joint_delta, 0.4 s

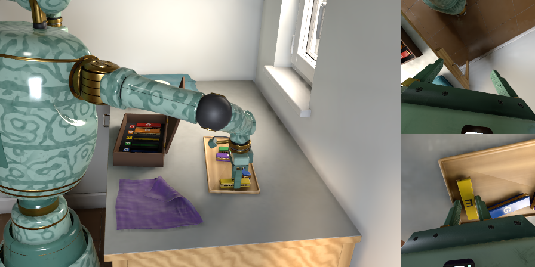R joints 93 80 -114 97 -115 71 -132, 402 -494 795, 1 0 -100, 75 66 1, 35. L joints -14 119 25 124 138 -90 69, 391 339 1033, 0 0 -100, 0 100 0, 110. Torso joints 288. Base. Camera -700 -1081 1617, 74 49 -47, 57 -82 4

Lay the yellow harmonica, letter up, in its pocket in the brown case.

R501501501501499502500465 B500500500
